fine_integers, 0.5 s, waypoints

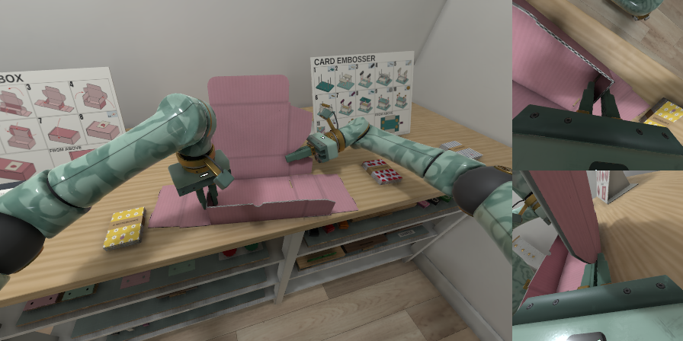R 623 -238 62, 7 96 -27, 95 -15 -28, 2. L 533 5 50, 0 0 -100, -26 97 0, 14. Base. Head -16 42. Camera 227 -23 407, 71 -20 -67, -28 -96 0
62349,-23774,6216,-16081,-11023,-9242,243,53255,547,5014,4091,-31141,29,1383,0,0,0,-2786,7343

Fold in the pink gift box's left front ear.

62269,-23635,6238,-16010,-11098,-9172,0,53450,654,9509,459,-31647,2745,1348,11,-5,-4,-2774,7345
